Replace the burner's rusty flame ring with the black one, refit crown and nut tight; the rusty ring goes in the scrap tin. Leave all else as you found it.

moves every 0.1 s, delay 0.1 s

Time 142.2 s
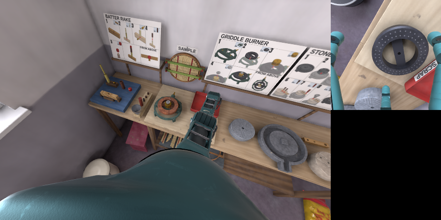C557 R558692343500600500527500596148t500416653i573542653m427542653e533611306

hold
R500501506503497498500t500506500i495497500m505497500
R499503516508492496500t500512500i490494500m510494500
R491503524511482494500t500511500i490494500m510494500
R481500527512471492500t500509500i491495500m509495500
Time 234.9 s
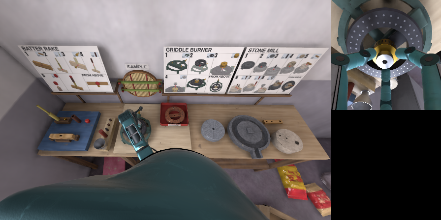C557 R441693346500600500530500405039t500472652i524514653m476514652e481641273

Rt500504500i495497500m504497500
Rt500500501i495497500m504497500
Rt500499500i495497500m504497500
Ri499500500m505497500
Rt500508497i491495495m508495496
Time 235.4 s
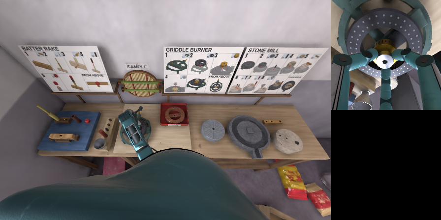C557 R441693346500600500530500405030t500474653i518511654m481511653e481641273

Rt500522491i475486484m524486485
Rt500527487i469482478m530483478
R501499500499512500500t500525487m529483479
R501499500499534500500m528484480
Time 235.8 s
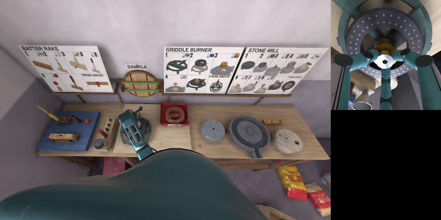C557 R442694346500600500529500404025t500477652i517510652m483510652e482641273

R501499500500551500500t500528485i467481475m532482476
R501499500500557500500t500530482i464479471m535480472
R501499500500558500500t500533480i461478467m538478468
R501499500500559499500
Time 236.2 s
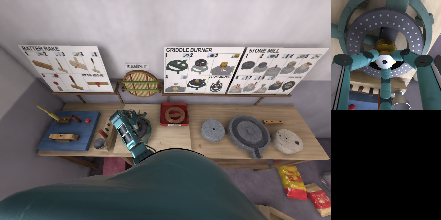C557 R442694346499600500462499408025t500478652i517510652m483510652e477638276

R501499500500559499500
R502499500500559500500m538479468
R502499500500559500500
R501499501500559500500i463479468
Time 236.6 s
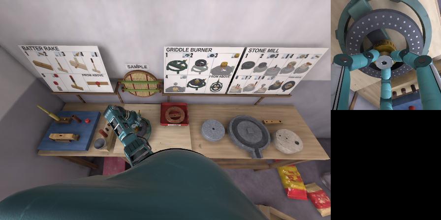C557 R441694346499600501407499464024t500478652i515509652m482511652e467630286

R502499502499559500500
R502499502499560501500i464480469
R505498503499549500500t500534479i467483472
R505498502499527500500i466482472
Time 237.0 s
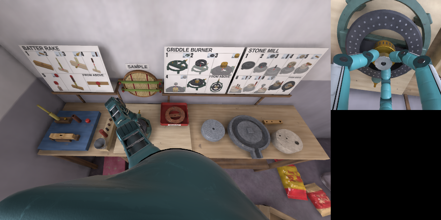C557 R441694346499600501409499541023t500477652i512507650m480511652e461616300

Ri468483473m540477467
R507499501500504500500i468484474
Ri468484474
Ri468484474
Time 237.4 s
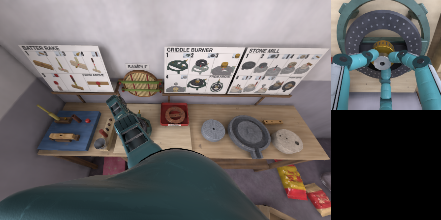C557 R441694346500600501414500552023t500477652i512507650m481511652e461610304

Ri468484474m539476467
R507498501t500519491i482491489m523486487
Rt500501500i499500500m501500500
Rt500499500i501500500m499500500
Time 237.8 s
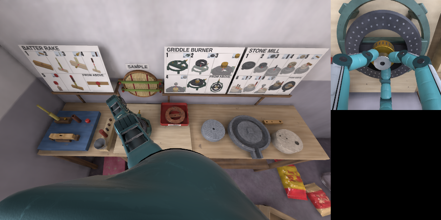C557 R441693345500600500415500552024t500476652i512507651m480511653e461610303

R507498501t500499500m499500500
R504498501t500497500i498499498m499500499
Rt500496500i497498498m499501500
R500499500500488501500t500491500i506503498m493504499
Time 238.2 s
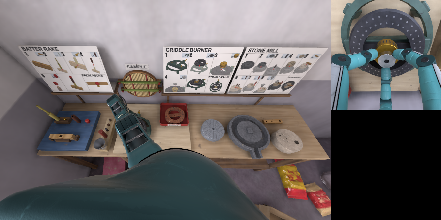C557 R442693346501600501416500554033t500474652i520512653m478513653e460611304

R499497500500466501500t500487500i513508498m489506500
R499496499500448501500t500483500i520512498m485508500
R499495499500441501500t500482500i519511500m484509500
R501491498500451500500t500484500i515509501m485508500
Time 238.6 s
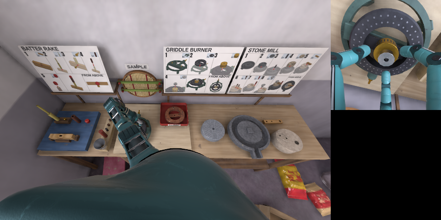C557 R441691346500600500400500506065t500458652i535520651m466520653e462619296

R502483497500471499500t500492500i508505501
R504472493500480500500
R507461487500476500500
R510456482500470500500
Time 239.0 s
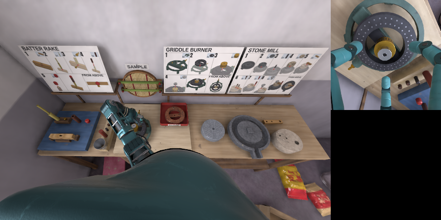C557 R443683344499600500407499462090t500446652i546526652m454526653e467629286

R512456480500470500500
R511463481500475500500
R508473486500483500500
R504484492499490500500
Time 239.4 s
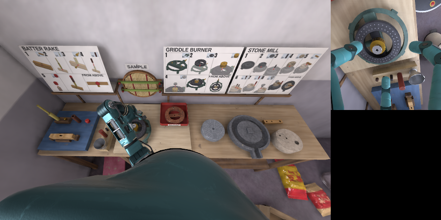C557 R447666337499600501428500430090t500446652i546527652m454527653e472636278

R501493497
hold
hold
hold
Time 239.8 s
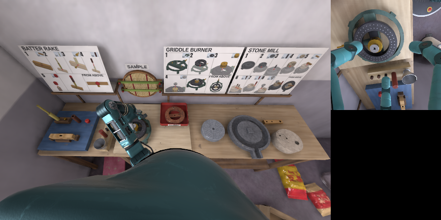C557 R448663335500600500432499426090t500446652i546527652m454527653e473637277

hold
R500499501
hold
hold
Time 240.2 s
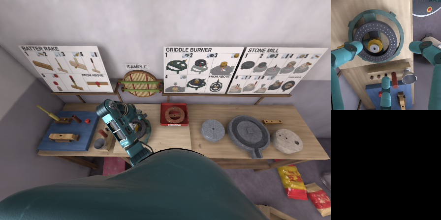C557 R447663335499600500432499426090t500446652i546527652m454527653e473636277

hold
hold
hold
hold
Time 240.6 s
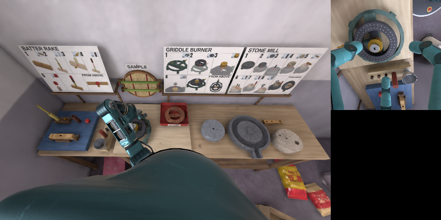C557 R448663335499600500432499426090t500446652i546527652m454527653e473636277

hold
hold
hold
hold
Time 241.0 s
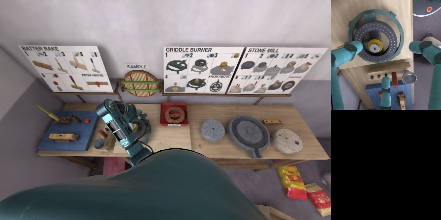C557 R448663335499600500432499426090t500446652i546527652m454527653e473636277

done
